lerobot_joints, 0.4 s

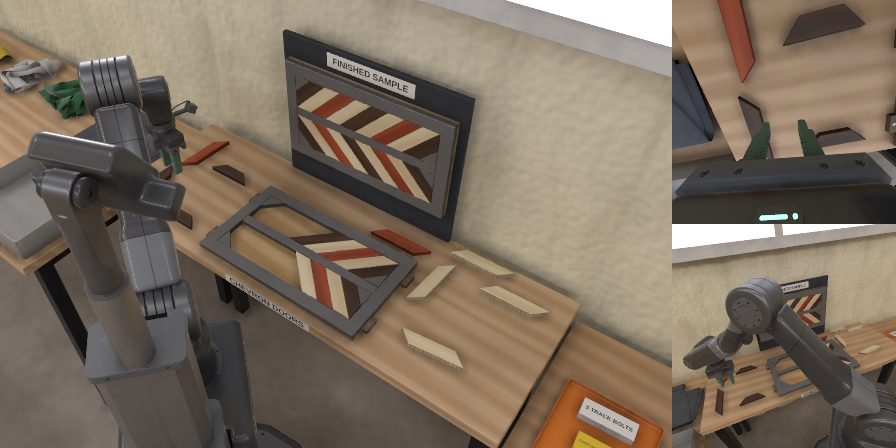R joints -5 50 67 0 63 62, 659 -10 80, 0 0 -100, -84 -55 0, 39. Torso joints 478. Base. Camera -690 -170 1124, 70 -15 -70, -21 -98 -1
{"j1.pos": -5.4, "j2.pos": 49.9, "j3.pos": 67.3, "j4.pos": -0.1, "j5.pos": 62.9, "j6.pos": 62.2, "grip.pos": 36, "t1.pos": 477.9, "forward.pos": 0.0, "left.pos": 0.0, "turn_left.pos": 0.0}

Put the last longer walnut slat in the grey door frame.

{"j1.pos": -9.2, "j2.pos": 55.6, "j3.pos": 59.1, "j4.pos": 0.0, "j5.pos": 65.0, "j6.pos": 61.3, "grip.pos": 36, "t1.pos": 477.9, "forward.pos": -0.1, "left.pos": 0.1, "turn_left.pos": 0.0}
